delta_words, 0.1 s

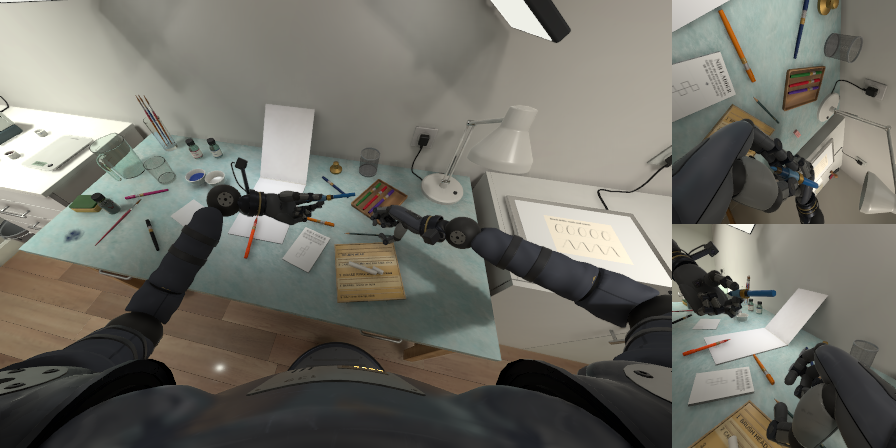R 115 545 351, -61 79 -2, -41 -29 87, 13, tips 18 27 106, 17 67 107, 6 43 74, -10 40 66, -22 39 59. L -47 448 388, 98 -17 3, -15 -93 -34, 5, tips 15 -33 124, 24 -53 126, 6 -54 125, -10 -40 61, -20 -36 57. Base. Head 0 55. Camera 700, 0 82 57, 100 0 0

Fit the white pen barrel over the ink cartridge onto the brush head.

R right 7 down 11 near 9 tipaway 2 cw 2 tipright 7t500500500i500500500m500500500l500500499 L right 0 close 5t501486495i498508497m500508496r500500500l501500500 B500500500
